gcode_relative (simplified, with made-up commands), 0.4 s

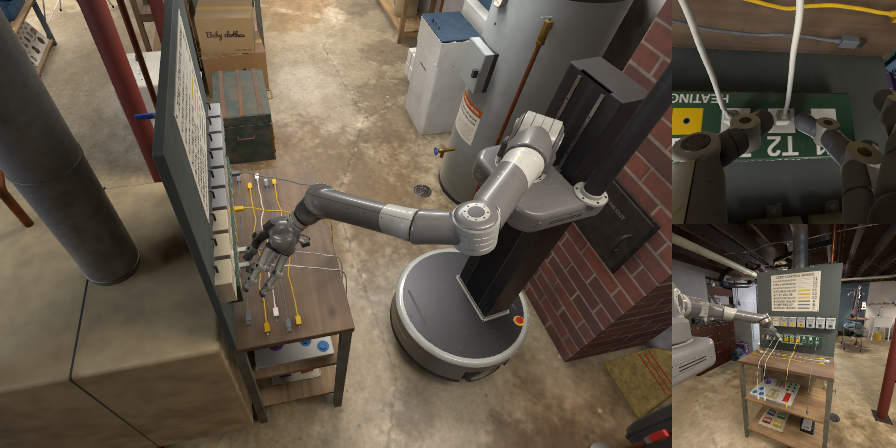R 875 -28 918, 75 2 -66, 3 100 7, 21, tips 0 -23 175, 30 96 175, 0 21 178, -30 98 175. Base. Camera 893 679 1919, -23 -59 -77, -95 32 3

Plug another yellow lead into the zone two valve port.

G91 G1 X-40.9 Y-22.7 Z37.7 A0.0 B0.0 C0.0 S23.2
M100 (thumb) 0.0 -1.0 0.3
M100 (index) 0.0 20.2 -13.7
M100 (middle) 0.0 1.0 0.1
M100 (ring) 0.0 19.3 -13.5
